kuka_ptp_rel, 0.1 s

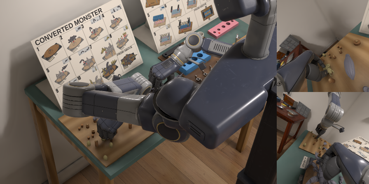R joints 62 38 -88 88 90 -63 -67, 421 -64 72, 0 35 -94, 17 92 34, 0, tips 21 44 80, 17 49 125, 6 43 74, -10 40 66, -22 39 59. L joints 21 75 -122 91 60 -98 165, 410 190 35, 1 5 -100, -12 -99 -5, 1, tips 15 -35 124, 16 -59 125, 7 -44 72, -9 -40 64, -21 -40 57. Torso joints 649. Base. Camera -402 787 1345, 50 -46 -73, -66 -75 1

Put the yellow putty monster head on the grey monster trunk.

R: PTP_REL {A1 0.10, A2 0.42, A3 0.22, A4 1.31, A5 -0.22, A6 -0.30, A7 1.37}
L: PTP_REL {A1 0.09, A2 0.19, A3 0.16, A4 0.39, A5 0.09, A6 -0.26, A7 0.12}
L: GRIP(0.0)
L: SET_middle({middle_x 0.0, middle_y 0.0, middle_z -1.3})
L: SET_ring({ring_x 0.0, ring_y 0.0, ring_z -1.3})
